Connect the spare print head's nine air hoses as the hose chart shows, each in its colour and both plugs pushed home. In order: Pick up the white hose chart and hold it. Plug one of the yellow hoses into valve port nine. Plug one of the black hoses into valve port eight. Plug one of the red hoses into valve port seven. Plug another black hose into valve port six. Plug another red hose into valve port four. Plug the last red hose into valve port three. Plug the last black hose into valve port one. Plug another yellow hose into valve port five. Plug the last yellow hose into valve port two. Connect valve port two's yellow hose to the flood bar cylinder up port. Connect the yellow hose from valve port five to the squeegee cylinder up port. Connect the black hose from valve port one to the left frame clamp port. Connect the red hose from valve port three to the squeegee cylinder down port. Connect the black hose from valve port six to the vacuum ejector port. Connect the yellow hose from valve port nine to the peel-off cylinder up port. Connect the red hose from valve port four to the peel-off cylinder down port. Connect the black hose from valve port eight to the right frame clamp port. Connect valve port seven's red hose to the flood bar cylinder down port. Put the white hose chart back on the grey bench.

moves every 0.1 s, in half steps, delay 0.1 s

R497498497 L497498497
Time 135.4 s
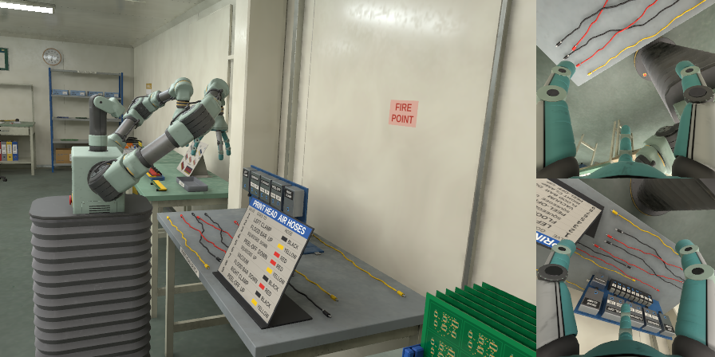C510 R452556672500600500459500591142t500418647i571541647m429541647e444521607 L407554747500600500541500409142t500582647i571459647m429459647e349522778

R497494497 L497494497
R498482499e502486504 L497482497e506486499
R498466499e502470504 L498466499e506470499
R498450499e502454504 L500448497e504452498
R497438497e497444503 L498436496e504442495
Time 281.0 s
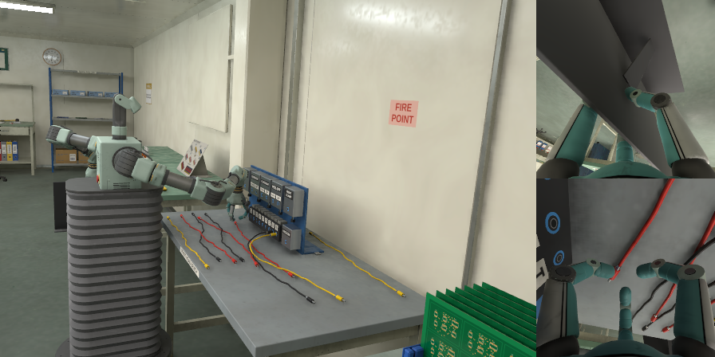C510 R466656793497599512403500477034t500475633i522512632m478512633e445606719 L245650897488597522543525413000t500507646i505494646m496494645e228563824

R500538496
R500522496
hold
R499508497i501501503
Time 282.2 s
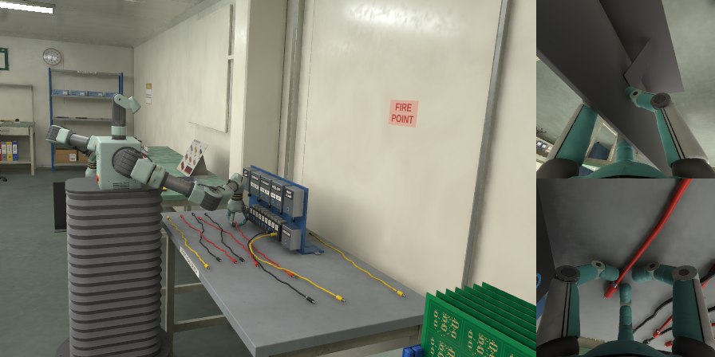C510 R467663793498599512403501477019t500482632i515509630m485509633e444611720 L245650897488597522542525413000t500507646i505494646m496494645e228563824

Rt500503501i499499503m504497500
Rt500503501i498499503m505498500
Rt500504501i498499502m505498500
Rt500504501i498499502m505497500
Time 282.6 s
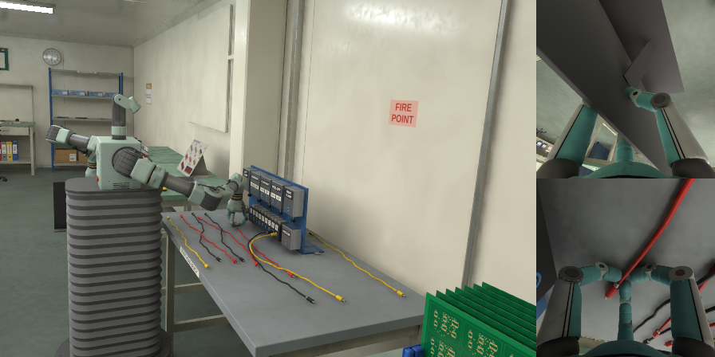C510 R467663793498599512403501477011t500486632i512507631m490506633e444611720 L245650897488597522543525413000t500507646i505494646m496494645e228563824

Rt500504501i498498502m505497500
Rt500499500i497498501m505496499
Ri496498501m501499499
Rt500504498i497498498m505496496
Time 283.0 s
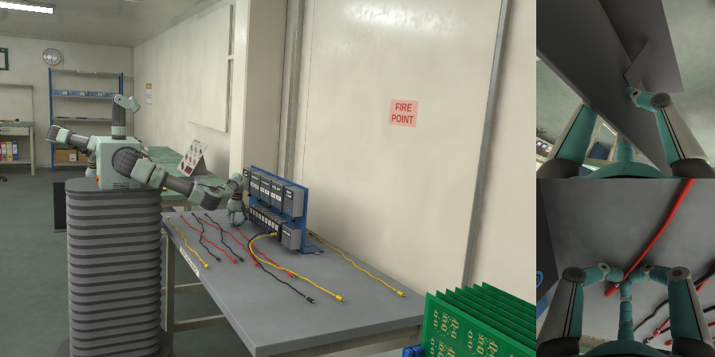C510 R467663793498599512403501477008t500487634i511507632m492505634e444611720 L245650897488597522543525413000t500507646i505494646m496494645e228563824

Rt500508496i494497495m509495493
Rt500511494i491495493m512493490
hold
Ri492494494
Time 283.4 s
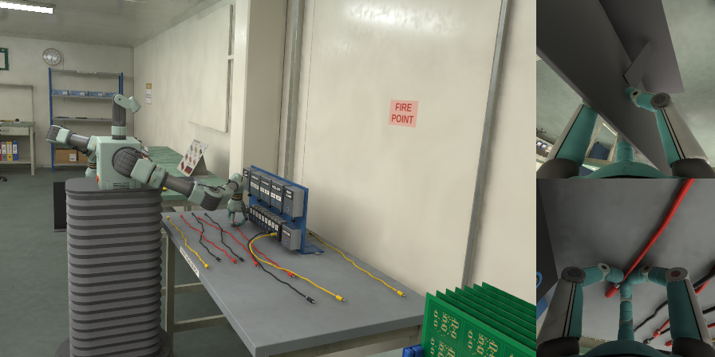C510 R467663793498599512403501477004t500488632i509506631m494505632e444611720 L245650897488597522543525413000t500507646i505494646m496494645e228563824

R495500496
R495492496
R498482495
R500472496t500507496i494495496m509493493
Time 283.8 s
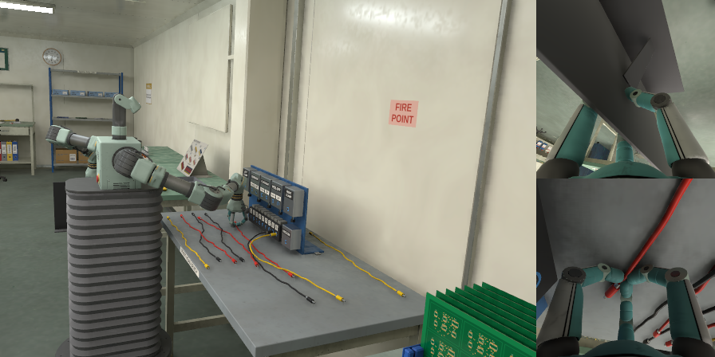C510 R467663793498599512403501477004t500488632i509506631m494505632e444611720 L245650897488597522543525413000t500507646i505494646m496494645e228563824

R501462494t500505498i497497498m506495496
R500454491t500504498i498498498m505496496
R501446487i498497498
R503440484
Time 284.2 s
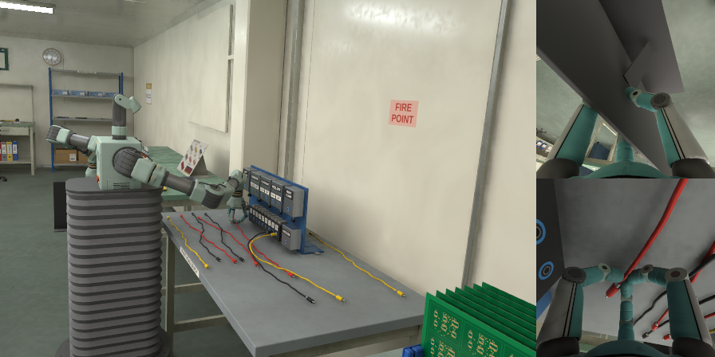C510 R467658792498599512403501477004t500488633i509507631m494505633e445608719 L245650897488597522543525413000t500507646i505494646m496494645e228563824

R503448484e510474493
R500466489
hold
hold
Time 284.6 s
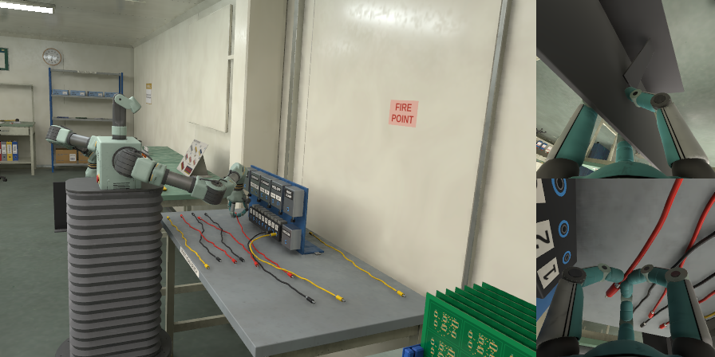C510 R467650790498599512403501477005t500488633i509507631m494505633e447603717 L245650897488597522543525413000t500507646i505494646m496494645e228563824

hold
hold
R495490482500506500500
R491480467500514500500
